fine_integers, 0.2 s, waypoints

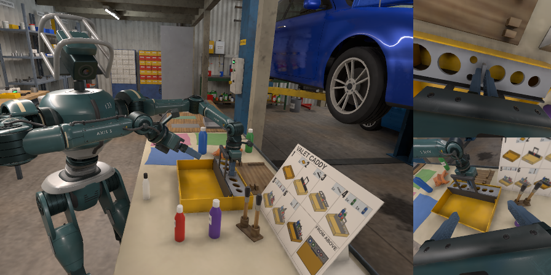R 469 149 270, 18 79 -58, 98 -22 0, 110. L 468 449 77, 0 0 -100, 75 -66 0, 8. Base. Camera 1032 -444 588, -60 74 -31, 77 64 4
46943,14883,26979,-18524,-14886,-9567,11000,46782,44889,7693,28629,12894,-53,757,0,0,0

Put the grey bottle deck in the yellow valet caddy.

46937,14875,26982,-18524,-14892,-9570,11000,46699,44832,7594,28624,12892,-46,776,5,-2,1
